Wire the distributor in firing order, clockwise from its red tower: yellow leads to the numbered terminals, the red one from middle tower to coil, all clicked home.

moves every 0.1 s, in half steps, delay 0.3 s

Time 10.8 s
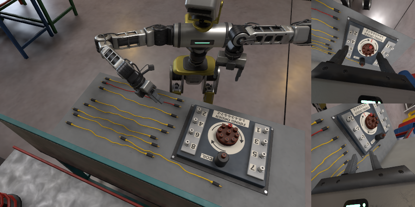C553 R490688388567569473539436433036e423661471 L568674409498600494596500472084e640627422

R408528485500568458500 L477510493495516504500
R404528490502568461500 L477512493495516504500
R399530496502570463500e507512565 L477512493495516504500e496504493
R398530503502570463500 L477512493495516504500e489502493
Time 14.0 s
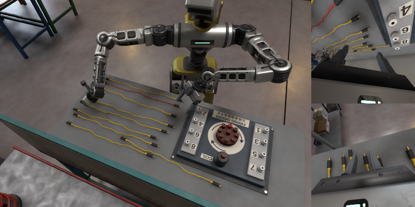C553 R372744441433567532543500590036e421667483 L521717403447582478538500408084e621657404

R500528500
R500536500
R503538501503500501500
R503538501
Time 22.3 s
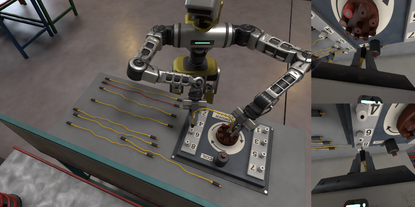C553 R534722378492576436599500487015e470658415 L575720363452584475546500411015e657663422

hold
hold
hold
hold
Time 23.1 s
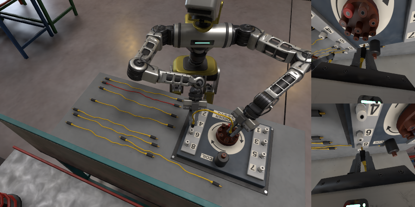C553 R534724378492577437599499487015e469659416 L575721363449582475546501411015e657663423

R501522502 L500522500
R501520502 L501520502
R500512500 L500512500
hold
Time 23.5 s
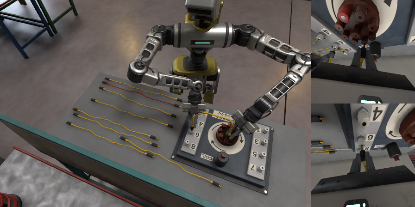C553 R533729378492578438599499487015e469663415 L575726362447581475545502411015e658667423

hold
R498516501 L500516500
R498526501 L500526500
R498528501 L502530499e497502497
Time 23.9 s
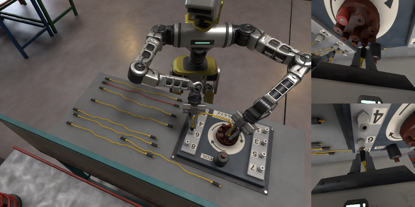C553 R534730378493578437599499487015e470663415 L575727362447581474545502411015e658668423

R497532499e506512498 L502532499e494506496
R497534499e504508499 L502532499e494508496
hold
R497518499 L500518500
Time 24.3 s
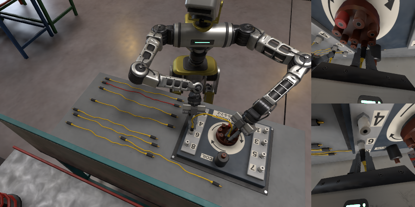C553 R534732378492576435599499487015e470665415 L575729362446580473545501411015e658668423

R497508499 L500508500
R497502499 L500502500
R497498499 L500498500
R497496499 L500496500
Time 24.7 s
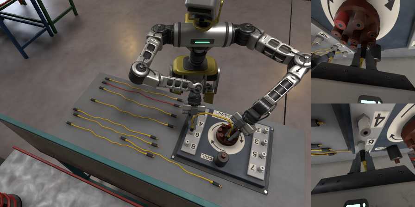C553 R534732378492577436599499487015e470665415 L575729362446580474545501411015e658668423

hold
hold
hold
hold
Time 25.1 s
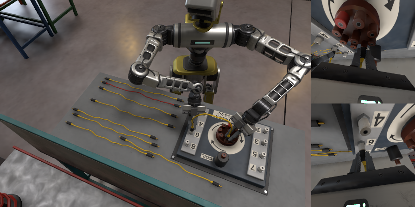C553 R534732378492577437599499487015e470665415 L575729362447581474545502411015e657668423

R497498499502502499510 L500498500500500500510
R499500498502502499506 L500500500500500500506
hold
R501500502
R501490510 L505494503
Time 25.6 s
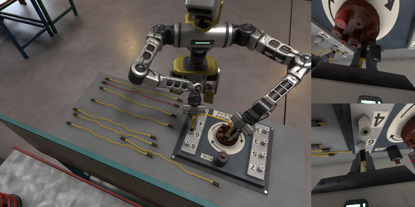C553 R534732378492578437599499486025e470665415 L575729362446580474545502411025e657668423

R503474520 L513484506
R503452539 L523466511
R500436557504500499500e489460506 L531452517
R486432566512500498500e473452513 L535440522
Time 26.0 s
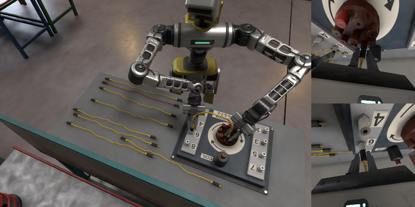C553 R534729380492578438599499486021e470663415 L576727363447581474545502411021e658667424

R464438569525500498500 L532438525
R435466564539500497500 L518450528
R409494556551500493500 L503466527
R395514551554496492500 L489480523501498497500
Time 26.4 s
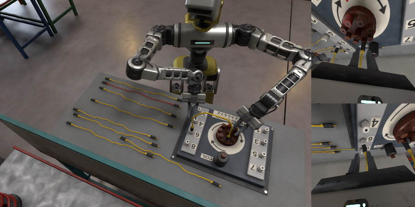C553 R532717392493582443599498486021e463654419 L583717367447581474545502411021e665663431

R389524546551490493500 L477490525
R386528545541486497500 L469500525
R387528547534482499500e428516598 L465504522
R388526551528478501500e441512600 L463508521e485490482
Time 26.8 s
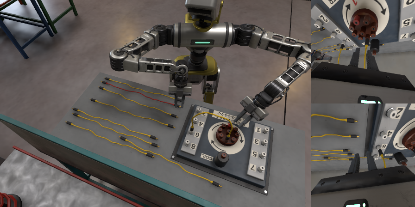C553 R512716404498597476599499489021e440657436 L583710372448581474546501411021e666661433

R388522551522474501500 L461508522499500498500e480490477
R387522553518470502500 L457510523e476496474
R390522554516468503500 L455512522502500499500
R390522554515468506500 L455512522502500499500
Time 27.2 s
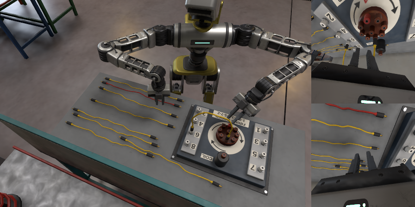C553 R487721414501600500600499503021e426660459 L575711377448582474546501411021e664659429

R389522552515468506500 L455510522
R387522553517466507500 L455508524
R385522552520466510500 L453506524499502498500
R384522550523466513500e502512544 L451506523e463492470
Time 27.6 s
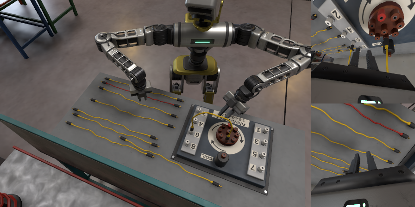C553 R462726427498599512596499526021e421663481 L565713382449582475546501411021e658659423

R381520547525464517503e503510533 L451504523500502500513
R378516544525462519500e503504522 L451504525500502500500
R376514540527460523503e503498514 L450502526500504500512
R372512533527458525500e503500509 L448504526
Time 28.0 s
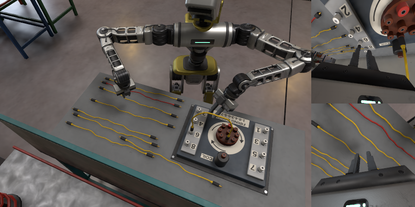C553 R433732439484595527585499553024e421666492 L553715388450583475545501411034e650659417

R369510525526456527503e501500508 L446504527499504498513
R369508519523456530500e503500508 L442504528
R374508515520456533503e501500508 L440504529500504500512
R395518508514462529500 L436504530501506502500
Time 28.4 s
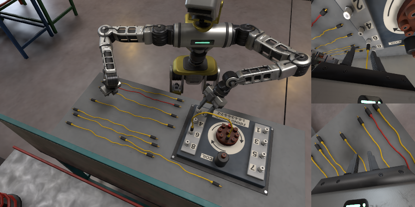C553 R409734447463585536568499573030e422665496 L543716393449583476543501410058e640658411

R423530505510470522503 L436502530499506503513
R457532498505482513500 L452500521496506501500
R486530496 L472500510
R499518496 L489500504499502503500
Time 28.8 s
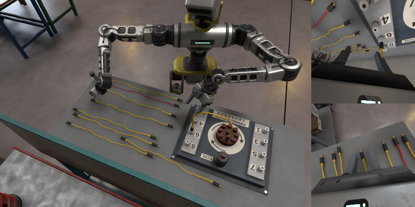C553 R383739451434568532543499591036e422665496 L527716401448583478539500408084e627660405

hold
hold
hold
hold
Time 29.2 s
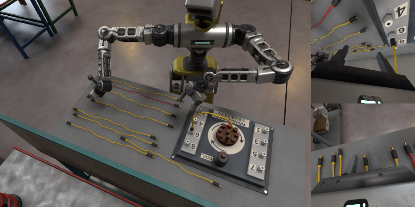C553 R381743451432567530540500592036e422666494 L523716402447582478538499407084e623660405

R503514497500500500494
R506528498
R506538498500498500500
R504540499
